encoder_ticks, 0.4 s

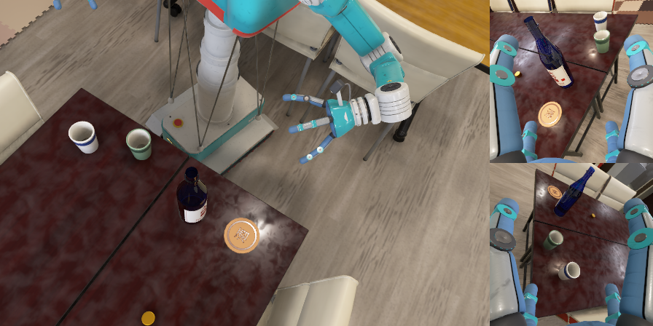R joints 42 44 -25 127 85 -60 87, 393 -54 1071, 16 90 -41, 97 -23 -12, 126, tips 0 -73 123, 72 0 123, 0 72 123, -72 0 123. L joints -34 35 60 125 -67 79 -113, 243 487 1006, 75 -53 -41, -37 -84 41, 126, tips 0 73 123, 73 0 123, 0 -73 123, -73 0 123. Torso joints 435. Camera 683 649 1737, -36 -22 -91, -72 69 12
2524,2544,1767,3492,3018,1368,3041,126,0,-73,123,72,0,123,0,72,123,-72,0,123,1666,2450,2725,3466,1283,2948,766,126,0,73,123,73,0,123,0,-73,123,-73,0,123,435

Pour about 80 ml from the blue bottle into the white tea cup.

2524,2544,1767,3492,3018,1368,3041,126,0,-73,123,72,0,123,0,72,123,-72,0,123,1756,2328,2579,3396,1207,2853,722,126,0,73,123,73,0,123,0,-73,123,-73,0,123,435
